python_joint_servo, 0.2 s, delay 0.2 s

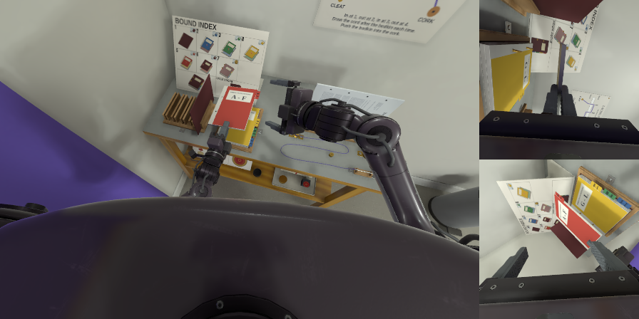R joints 7 34 -15 128 -49 -37 -9, 502 -65 280, 67 55 -50, -60 0 -80, 110. L joints -8 22 -43 96 35 7 -67, 520 85 130, 98 -21 0, 2 10 99, 5. Torso joints 777. Base. Camera 114 4 706, 42 3 -91, 8 -100 0
right.servo_j([0.123, 0.599, -0.259, 2.226, -0.859, -0.649, -0.159])
right.gripper.move(0.110)
left.servo_j([-0.142, 0.385, -0.757, 1.667, 0.607, 0.131, -1.165])
left.gripper.move(0.005)
torso.move(0.777)
base.move(0.000, 0.000, 0.000)

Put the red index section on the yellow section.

right.servo_j([0.121, 0.600, -0.258, 2.226, -0.858, -0.649, -0.160])
left.servo_j([-0.092, 0.265, -0.802, 1.392, 0.650, 0.289, -1.216])
left.gripper.move(0.000)
